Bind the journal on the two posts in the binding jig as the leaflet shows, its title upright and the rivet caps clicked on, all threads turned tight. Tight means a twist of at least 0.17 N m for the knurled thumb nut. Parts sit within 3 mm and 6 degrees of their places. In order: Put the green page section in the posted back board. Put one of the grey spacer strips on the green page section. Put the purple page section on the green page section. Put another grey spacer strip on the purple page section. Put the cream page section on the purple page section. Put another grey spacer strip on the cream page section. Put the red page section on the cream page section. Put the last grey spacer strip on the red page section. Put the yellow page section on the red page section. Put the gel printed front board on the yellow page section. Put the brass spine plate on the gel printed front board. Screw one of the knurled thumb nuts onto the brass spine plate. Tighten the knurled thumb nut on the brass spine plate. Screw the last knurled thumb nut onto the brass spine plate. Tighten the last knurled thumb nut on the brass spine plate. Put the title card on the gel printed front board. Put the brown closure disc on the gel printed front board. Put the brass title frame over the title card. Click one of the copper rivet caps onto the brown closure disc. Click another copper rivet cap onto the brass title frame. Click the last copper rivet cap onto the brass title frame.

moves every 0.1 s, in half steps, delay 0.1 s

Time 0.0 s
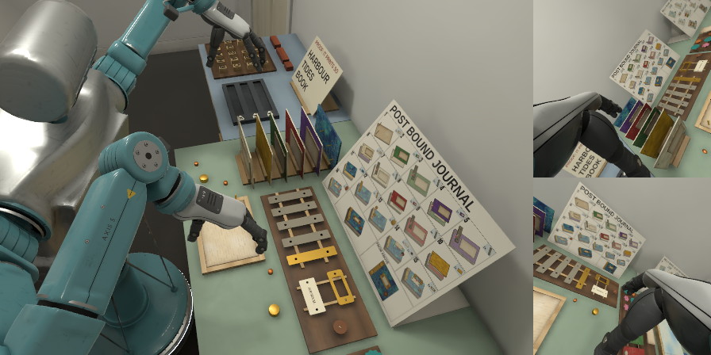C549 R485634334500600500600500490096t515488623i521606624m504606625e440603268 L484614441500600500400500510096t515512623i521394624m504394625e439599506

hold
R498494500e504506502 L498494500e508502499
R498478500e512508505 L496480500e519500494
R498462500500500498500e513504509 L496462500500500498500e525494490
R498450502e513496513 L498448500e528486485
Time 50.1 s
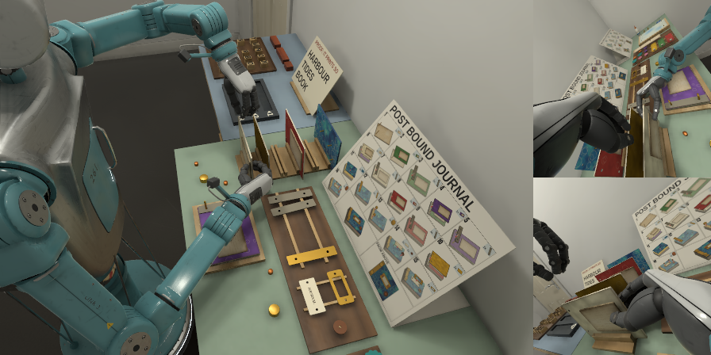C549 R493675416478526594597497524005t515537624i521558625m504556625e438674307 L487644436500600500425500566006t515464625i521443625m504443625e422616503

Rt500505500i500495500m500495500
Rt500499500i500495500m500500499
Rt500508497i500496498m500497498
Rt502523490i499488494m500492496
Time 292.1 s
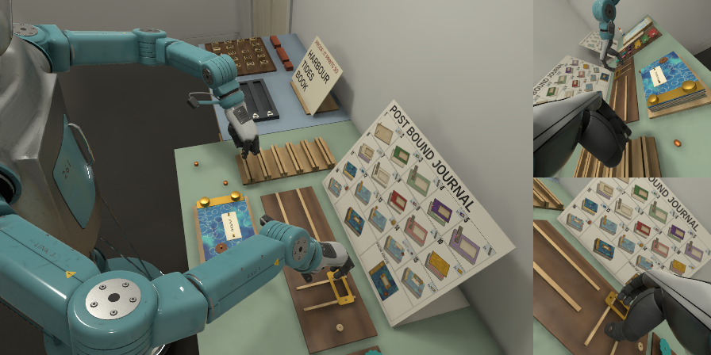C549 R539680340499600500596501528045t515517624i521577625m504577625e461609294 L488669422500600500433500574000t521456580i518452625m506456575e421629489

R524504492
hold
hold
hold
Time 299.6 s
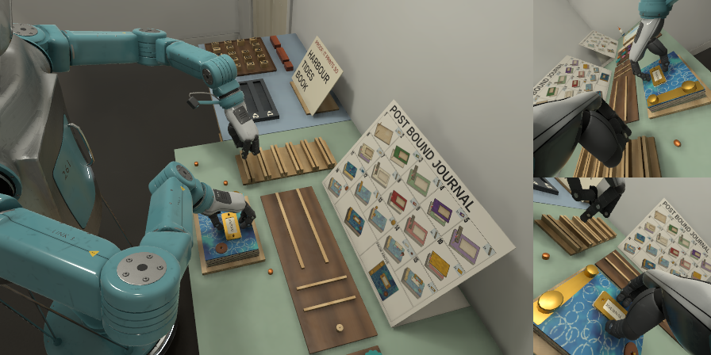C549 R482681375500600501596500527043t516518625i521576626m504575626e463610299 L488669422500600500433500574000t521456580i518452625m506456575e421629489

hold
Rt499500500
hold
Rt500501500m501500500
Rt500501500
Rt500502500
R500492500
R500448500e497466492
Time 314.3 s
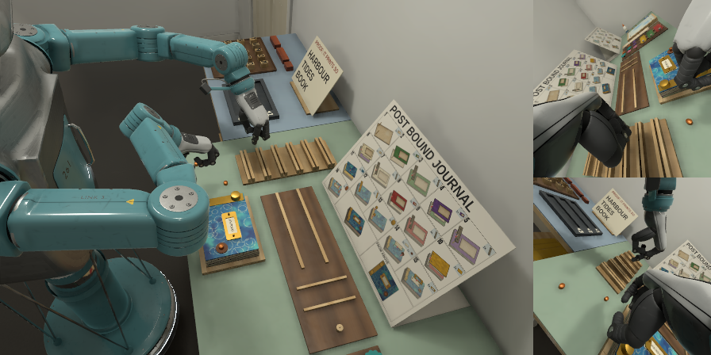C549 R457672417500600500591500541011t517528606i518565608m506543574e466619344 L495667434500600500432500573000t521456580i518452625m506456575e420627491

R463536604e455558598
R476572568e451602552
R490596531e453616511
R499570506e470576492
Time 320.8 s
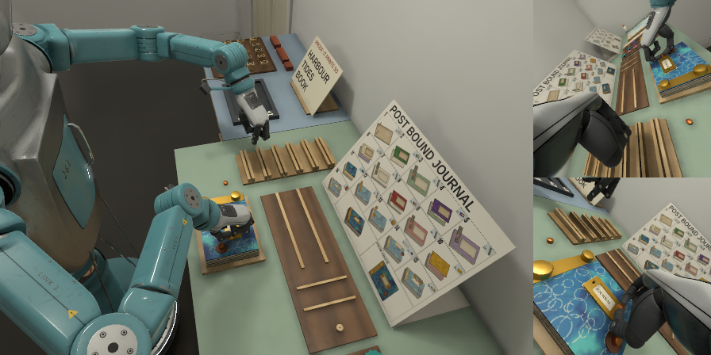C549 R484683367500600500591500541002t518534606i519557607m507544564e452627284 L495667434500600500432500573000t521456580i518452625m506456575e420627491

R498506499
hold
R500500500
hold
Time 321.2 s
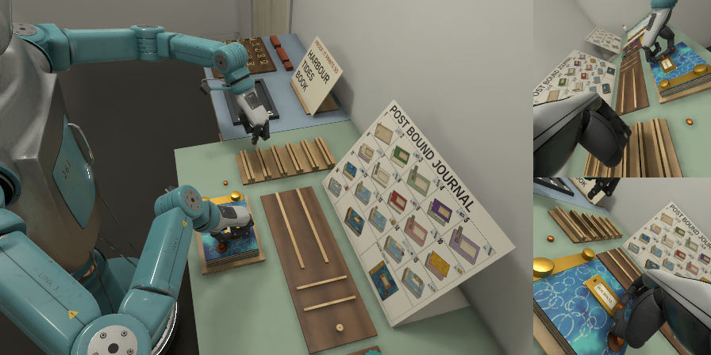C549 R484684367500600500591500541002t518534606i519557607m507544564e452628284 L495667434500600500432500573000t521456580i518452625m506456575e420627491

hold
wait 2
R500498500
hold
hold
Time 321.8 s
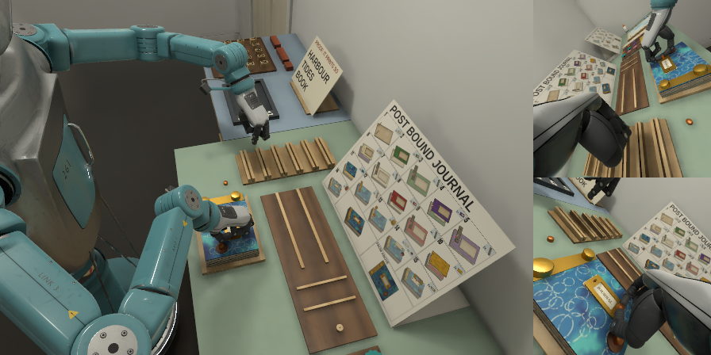C549 R484684367500600500591500541002t518534606i519557607m507544564e452627284 L495667434500600500432500573000t521456580i518452625m506456575e420627491

hold
R500502500
R500506500i500498499
Rt500501500i500499500
Rt500499500i500501500
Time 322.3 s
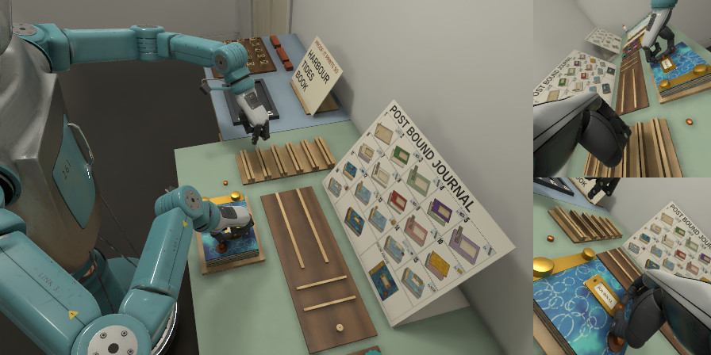C549 R484685367500600500591500541002t518534607i519557608m507544564e452628284 L495667434500600500432500573000t521456580i518452625m506456575e420627491

Rt500498500i500501500
Rt500497500i500502499
Rt500497501i500503500
Rt500497500i500503500
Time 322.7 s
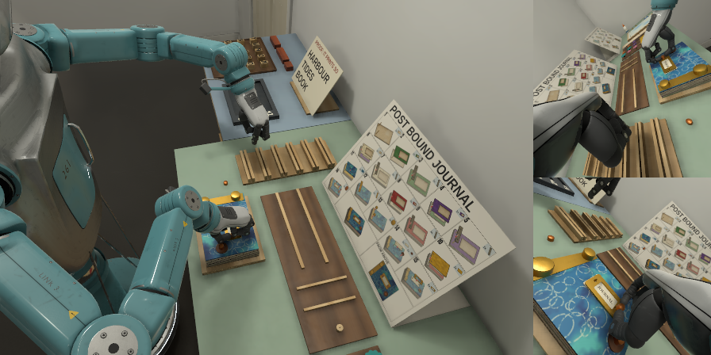C549 R484685367500600500591500541006t518531607i519559607m507544564e452628284 L495667434500600500432500573000t521456580i518452625m506456575e420627491

Rt500499499i500504500m500499503
Rt500500499i499503500m500500506
Rm500500506
Rm500500506
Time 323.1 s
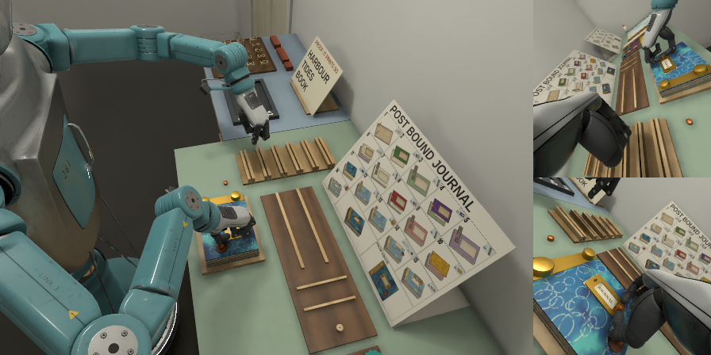C549 R484685367500600500591500541009t518530606i518563607m507544569e452628284 L495667434500600500432500573000t521456580i518452625m506456575e420627491

Rm500500505
hold
R500498500
R500488500
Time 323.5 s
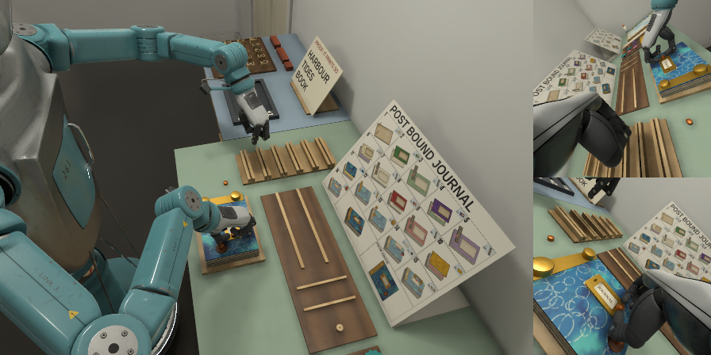C549 R484685367500600500591500541009t518530606i518564607m507544574e452628284 L495667434500600500432500573000t521456580i518452625m506456575e420627491

R500476500t499503500i500498500
R501480503t500505500i501495500
hold
R501498503i500495500
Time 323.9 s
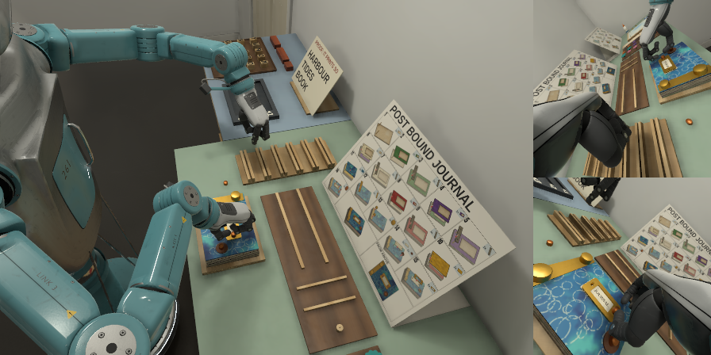C549 R484681368500600500591500542003t518534606i518560608m507544574e452626284 L495667434500600500432500573000t521456580i518452625m506456575e420627491

Rt500502500i500495500
hold
Rt500502500i501495500
Rt500502500i501495500
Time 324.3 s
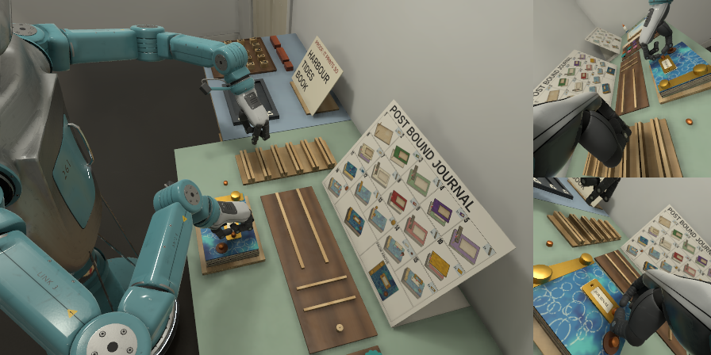C549 R484681368500600500591500541000t518536606i519555608m507544574e453626285 L495667434500600500432500573000t521456580i518452625m506456575e420627491

R500502500t500503500
R500506500t500503500
R500510500t500504500
R500512500t500504500
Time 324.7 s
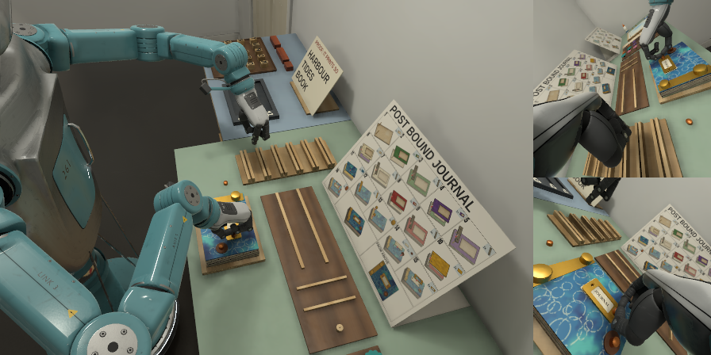C549 R484682368500600500591500541000t518539607i520552608m507544574e452627285 L495667434500600500432500573000t521456580i518452625m506456575e420627491

R500512500t500504500
R500516500t500501499i500498499
R501520498t500502498i500496498m500500498
Rt501504498i501494497m500500497
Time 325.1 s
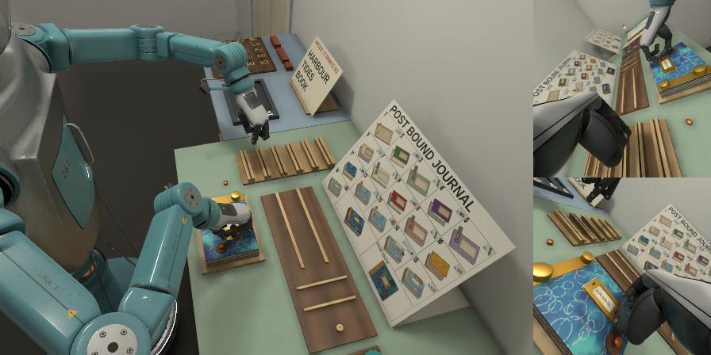C549 R484683368501600501591499542000t517539605i519551607m507544573e452628285 L495667434500600500432500573000t521456580i518452625m506456575e420627491

R499516497
Rt501505499m500500497
Rm500500497
R498500499i500496498
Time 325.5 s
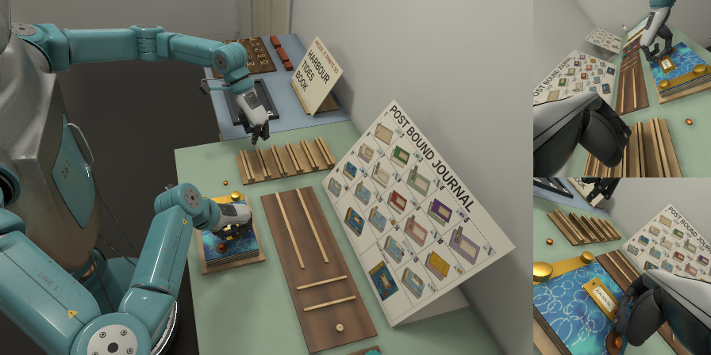C549 R484683368501600501591499541000t518539605i520551606m507544570e452628285 L495667434500600500432500573000t521456580i518452625m506456575e420627491

R499454502499498502500t500500501i499502500m500499500
R497416516499488502500t500493501i498510501m500500504e516458508
R490424553498462499500t500489501i498515501m499500505e528460525
R485460591498438499500t500490501m500499503
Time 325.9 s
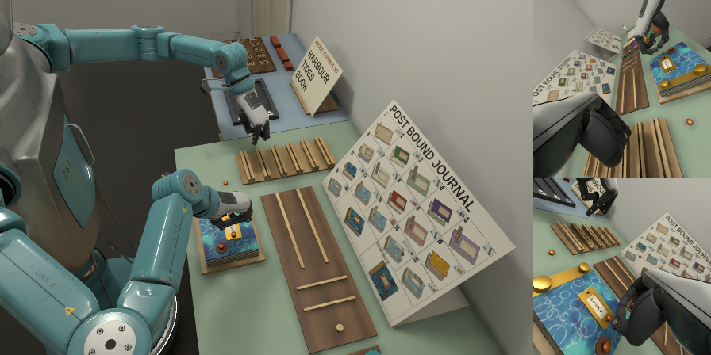C549 R483671373500600500585500552002t518534606i518559607m507544572e455622287 L495667434500600500432500573000t521456580i518452625m506456575e420627491

R485492615500422500500m500500502
R483506623502416501500m500500501
R481512624502414501500t500499500
R481514622502414501500
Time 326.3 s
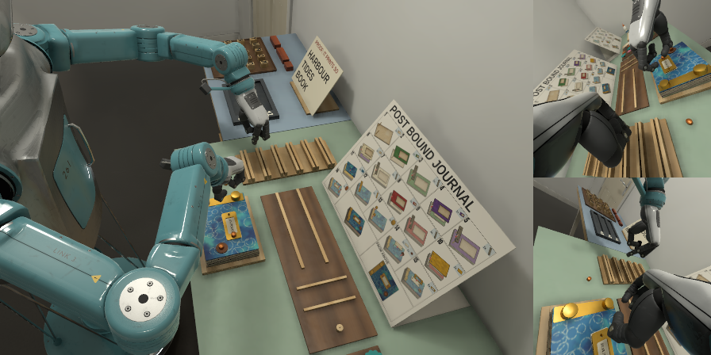C549 R479671397500600499542501591011t518529606i517566608m506543574e464622303 L495667434500600500432500573000t521456580i518452625m506456575e420627491

R483524618502418501500
R486544602502430501500
R490580562503456499500e499538572
R494596526501482498500 L500500500
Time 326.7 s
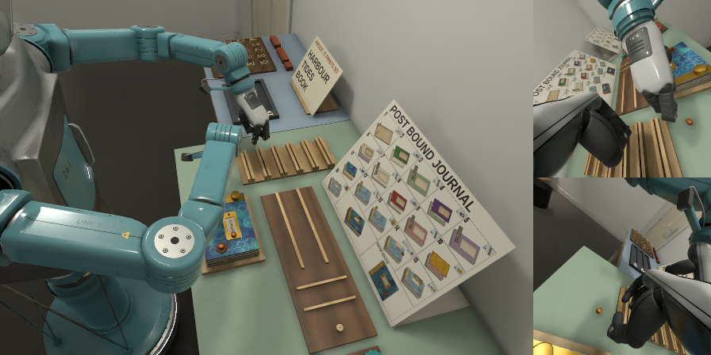C549 R476680418499600499495501600011t518529606i517566608m506543574e466626324 L495667435500600500432500573000t521456580i518452625m506456575e420627491

R498564504501496498500
R500522500
hold
R501502498500500500500
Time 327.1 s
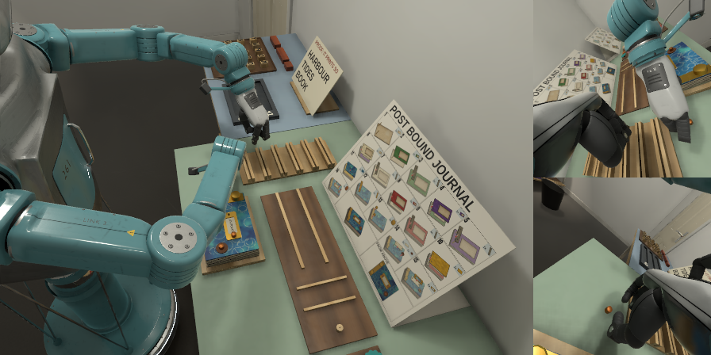C549 R476688419500600500493500600011t518529606i517566608m506543574e465630325 L495667435500600500432500573000t521456580i518452625m506456575e420627491

hold
hold
R492520503
R487538505
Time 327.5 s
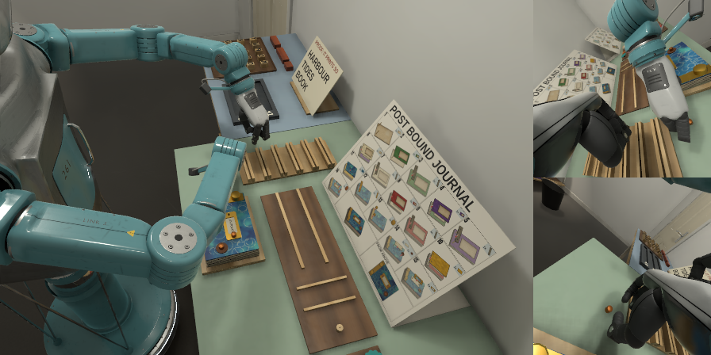C549 R476690419500600500493500600011t518529606i517566608m506543574e465631326 L495667434500600500432500573000t521456580i518452625m506456575e420627491

R489542504
R496534503
R500520500
R500508500
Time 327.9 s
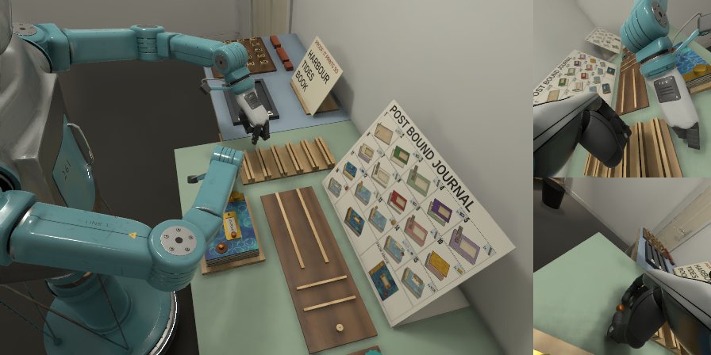C549 R474697419500600500493500600011t518529606i517566608m506543574e464635327 L495667435500600500432500573000t521456580i518452625m506456575e420627491

hold
Rt500503500i500497500
Rt500505500i501495500
hold
Ri501496500
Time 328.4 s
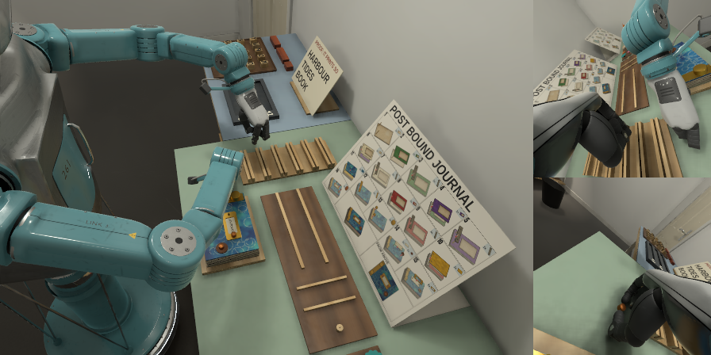C549 R474697419500600500493500600005t518532606i518562607m506543574e464635327 L495667435500600500432500573000t521456580i518452625m506456575e420627491

Ri500496501
Rt500501500i500496501
Rt500502500i500496500
Rt500499500i500499500
Rt500501498i500498498m500500498
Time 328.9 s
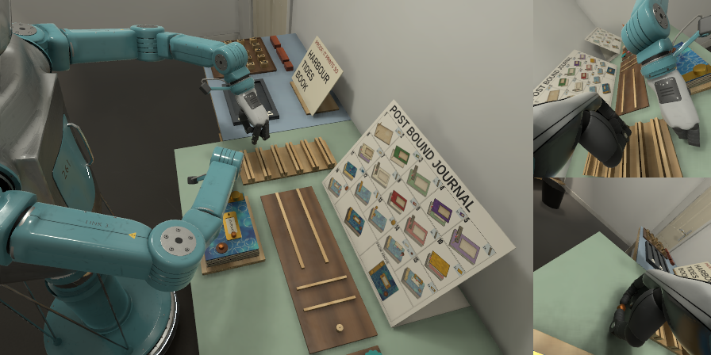C549 R474697419500600500493500600002t518534607i518558608m506543574e464635327 L495667435500600500432500573000t521456580i518452625m506456575e420627491

Rt500502498m500500497
Rt501504498i501497498m500500497
Ri500497499m500500497
Rm500500497
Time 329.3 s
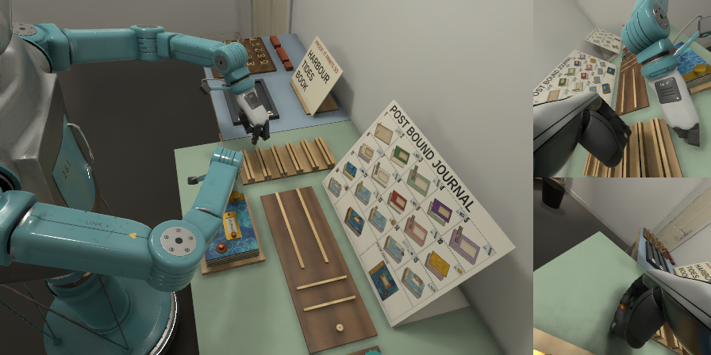C549 R474697419500600500493500600001t518534605i519558607m506543571e464635327 L495667434500600500432500573000t521456580i518452625m506456575e420627491

Rm500500497
Rm500500497
R500496500t500502499m500500497
R500478500
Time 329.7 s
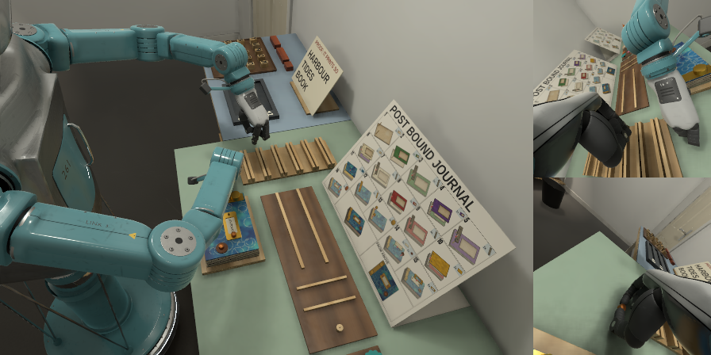C549 R474697419500600500492500600001t518535606i518558607m506544567e464635327 L495667435500600500432500573000t521456580i518452625m506456575e420627491

R500452500i501496499m500501498
R500412500e516452490
R502382496500504500500e519436487
R504390478499524502500e515438465
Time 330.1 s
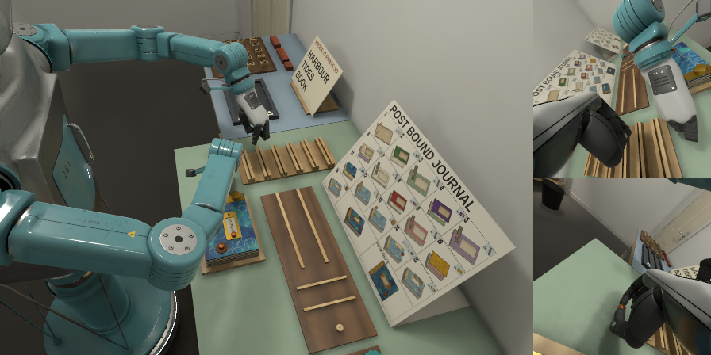C549 R474683419500600500493500600001t518534606i519557608m506544565e467626324 L495667434500600500432500573000t521456580i518452625m506456575e420627491

R507422452499546502500
R510466427500570500500
R513502413500586500500
R512520406501592503500
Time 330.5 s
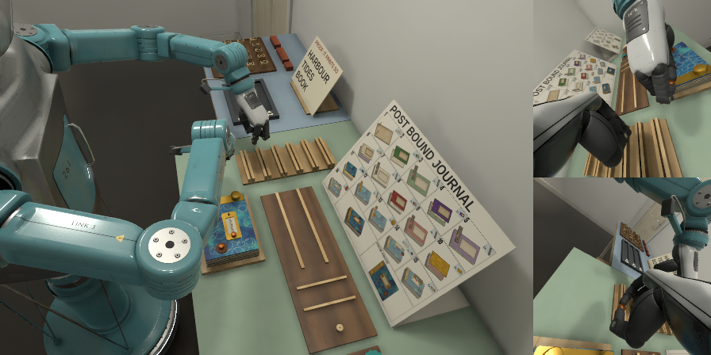C549 R476670407501600500531500595001t518534605i519557608m506545565e466621310 L495667434500600500432500573000t521456580i518452625m506456575e420627491

R514522407499594502500
R514520411500588500500
R510522423500578500500
R507534448498552499500
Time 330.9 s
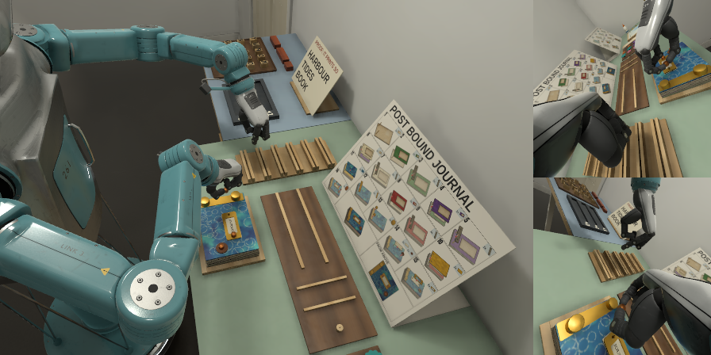C549 R479675387500600501585500552001t518534605i519557608m506545565e461626299 L495667434500600500432500573000t521456580i518452625m506456575e420627491

R503542475497526501500
R502530492497510501500
hold
R500502500
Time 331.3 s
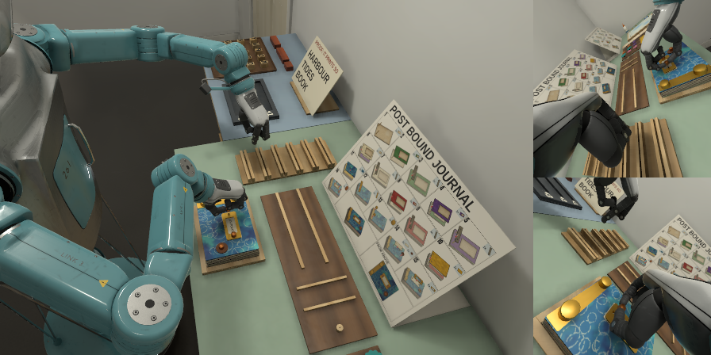C549 R480681383500600500591500541001t518534605i519557608m506545565e460629299 L495667435500600500432500573000t521456580i518452625m506456575e420627491

hold
hold
hold
R499508502e500496500
R501514503
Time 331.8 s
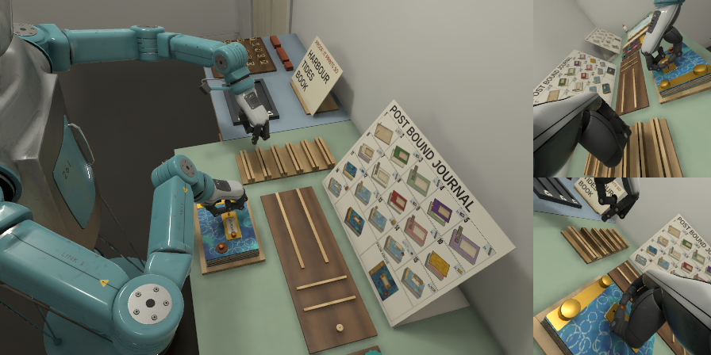C549 R480681383500600500591500541001t518534605i519557608m506545565e460629299 L495667435500600500432500573000t521456580i518452625m506456575e420627491

R502512501
hold
hold
hold
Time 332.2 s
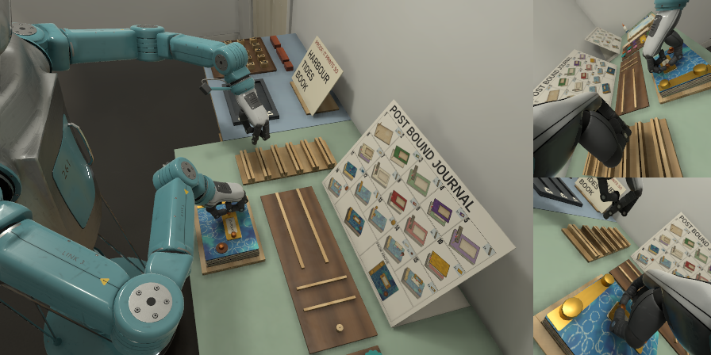C549 R480683383500600500591500541001t518534605i519557608m506545565e460630300 L495667434500600500432500573000t521456580i518452625m506456575e420627491

hold
R500502500
R500506500
R498508499
R498506499
R500502500
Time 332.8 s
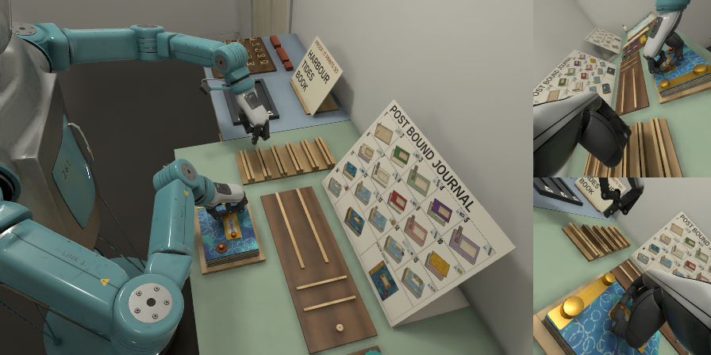C549 R480684383500600500591500541001t518534605i519557608m506545565e460630299 L495667434500600500432500573000t521456580i518452625m506456575e420627491

hold
hold
hold
R500502500t499502500i500496497m500500499
R500504500i500497498
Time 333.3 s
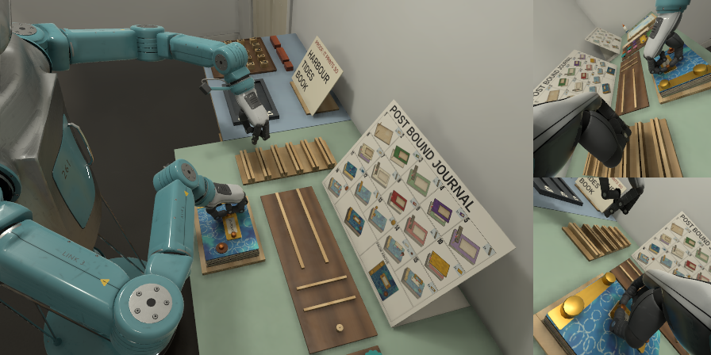C549 R480684383500600500591500541001t518534606i519557608m506545565e460630299 L495667435500600500432500573000t521456580i518452625m506456575e420627491

R500506500t500501500i500499499m500500499
Rt500500499i500501500m500500501
Rt500499499i500502500m500500501
R500500500t500497500i500502500
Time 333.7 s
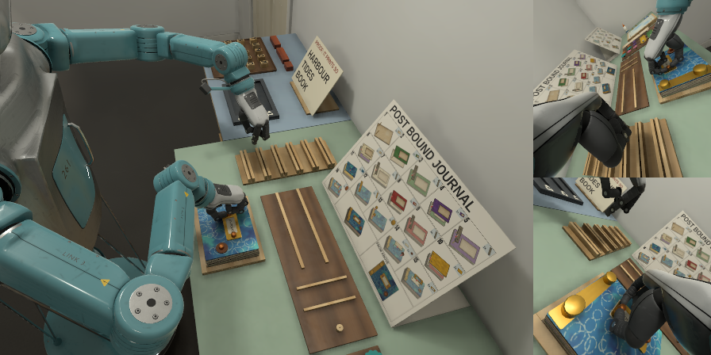C549 R480685383500600500591500541003t518533605i518559608m506545565e459631300 L495667435500600500432500573000t521456580i518452625m506456575e420627491

Rt500497501i500503500
Rt500496500i500503500
Rt500498500i500504500m500499503
Rm500499505
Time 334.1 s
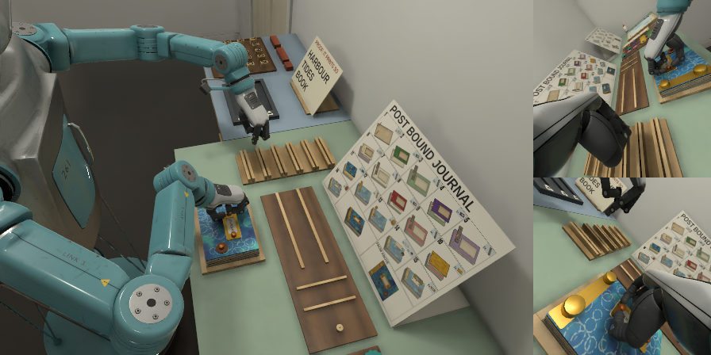C549 R480685383500600500591500541009t518530606i518562608m506544567e459631300 L495667435500600500432500573000t521456580i518452625m506456575e420627491

Rt500501500i499502500m500499507
Rm500500506
hold
hold
